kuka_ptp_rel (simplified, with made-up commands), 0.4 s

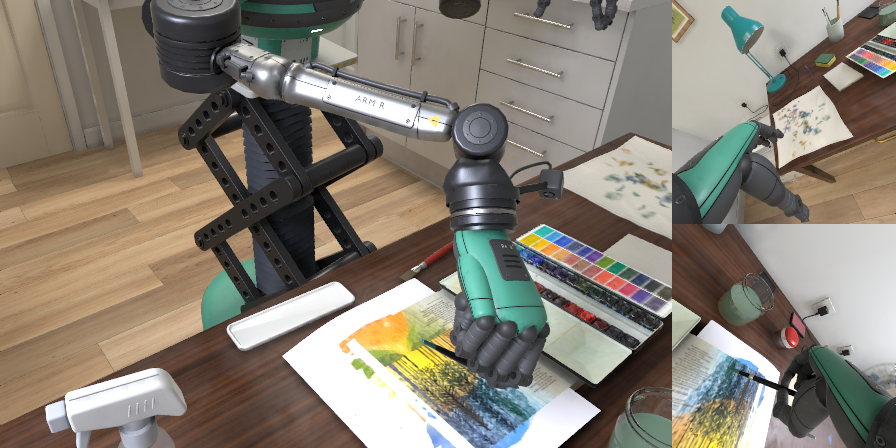R joints 85 38 -84 59 42 -68 45, 688 -382 846, -13 -32 -94, 94 -35 0, 0, tips 18 34 107, 19 53 108, 7 44 67, -10 41 59, -21 41 54. L joints 11 54 24 137 59 -100 26, 407 330 999, 0 0 -100, -100 0 0, 96, tips 15 12 123, 21 -106 124, 4 -106 125, -13 -107 122, -28 -104 102. Torso joints 221. Base. Camera 863 -753 1270, -58 60 -55, 72 69 0

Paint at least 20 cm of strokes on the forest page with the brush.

R: PTP_REL {A1 -1.67, A2 5.28, A3 -2.53, A4 10.50, A5 -1.56, A6 -1.49, A7 6.54}
L: PTP_REL {A1 -0.27, A2 -0.15, A3 0.11, A4 0.10, A5 -0.13, A6 0.05, A7 -0.08}
SET_torso({t1 0.8})
